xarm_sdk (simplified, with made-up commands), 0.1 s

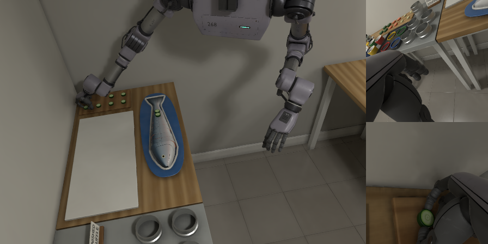R 138 -787 10, 0 0 -100, -17 -99 0, 16, tips 16 25 108, 23 67 109, 5 43 74, -11 40 66, -27 37 59. L 219 235 149, 0 0 -100, -90 44 0, 96, tips 15 12 123, 26 -105 124, 5 -106 125, -16 -106 122, -40 -102 103. Base. Camera 1091 242 1027, -67 -31 -68, -35 93 -8
right.set_servo_cartesian([137.8, -787.2, 9.5, 180.0, 0.2, -9.9])
right.set_gripper_position(138)
right.move_thumb(15.8, 24.5, 108.3)
right.move_index(22.7, 66.8, 109.4)
right.move_middle(5.0, 43.4, 74.0)
right.move_ring(-11.3, 40.3, 65.7)
right.move_little(-27.0, 37.3, 59.3)
left.set_servo_cartesian([219.4, 234.8, 149.5, -180.0, 0.0, -115.8])
left.set_gripper_position(850)
left.move_thumb(15.0, 12.0, 123.1)
left.move_index(25.9, -105.4, 124.4)
left.move_middle(5.0, -106.2, 125.3)
left.move_ring(-16.1, -106.3, 121.7)
left.move_little(-39.7, -102.0, 103.2)
base.move(0.0, 0.0, 0.0)

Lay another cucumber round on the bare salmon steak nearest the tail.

right.set_servo_cartesian([137.4, -786.9, 9.1, 179.9, 0.1, -9.9])
right.set_gripper_position(98)
right.move_thumb(15.8, 26.8, 108.4)
right.move_index(22.6, 60.9, 109.4)
right.move_middle(5.0, 43.5, 73.4)
right.move_ring(-11.5, 40.1, 65.2)
right.move_little(-27.2, 37.2, 59.4)
left.set_servo_cartesian([219.5, 235.2, 149.3, -180.0, 0.0, -115.8])
base.move(0.0, 0.1, 0.0)
